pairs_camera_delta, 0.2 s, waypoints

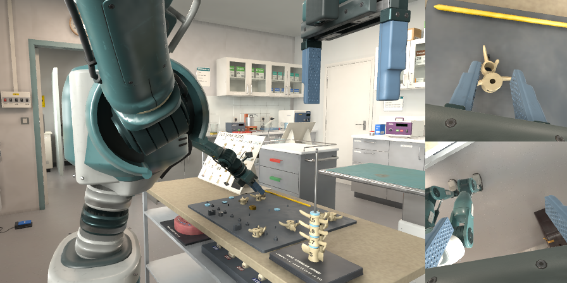R 155 -58 350, 1 100 10, 31 9 -95, 110. L 194 206 1250, 65 67 35, 40 9 -91, 36. Base. Camera 1233, -1 -100 -10

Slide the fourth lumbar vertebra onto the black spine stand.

R: position x=+0 y=+0 z=+0 | L: position x=+0 y=+13 z=+2 grip=-5 | base forward=+0 left=+0 turn_left=+0.0
